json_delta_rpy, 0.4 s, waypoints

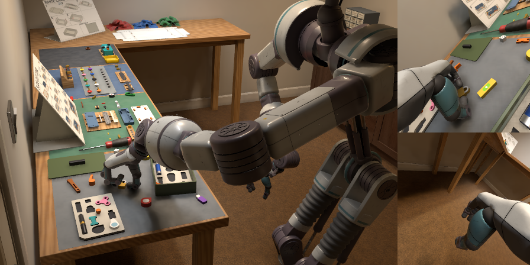R 74 -415 515, 0 -1 -100, 50 -86 1, 60, tips 21 18 153, 30 98 155, 6 98 154. L 723 -98 849, 1 1 -100, -90 44 0, 17, tips 24 -32 133, 26 -85 134, 8 -54 93. Base. Camera 806 1131 1676, -24 -86 -45, -97 26 2

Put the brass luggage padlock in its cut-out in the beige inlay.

{"right": {"position": {"x": 0.4, "y": -0.2, "z": 0.2}, "thumb": {"thumb_x": 0.6, "thumb_y": -0.4, "thumb_z": 0.0}, "index": {"index_x": 0.0, "index_y": 0.2, "index_z": 0.0}, "middle": {"middle_x": 0.0, "middle_y": 0.2, "middle_z": 0.0}}, "left": {"position": {"x": 0.4, "y": 0.9, "z": 2.4}, "rotation": {"roll": 0.2, "pitch": 0.1, "yaw": -0.1}, "thumb": {"thumb_x": -0.1, "thumb_y": -0.3, "thumb_z": -0.8}, "index": {"index_x": 0.0, "index_y": -1.0, "index_z": 2.0}, "middle": {"middle_x": 0.0, "middle_y": 0.6, "middle_z": -0.5}}, "base": {"forward": 0.0, "left": 0.1, "turn_left": 0.0}}
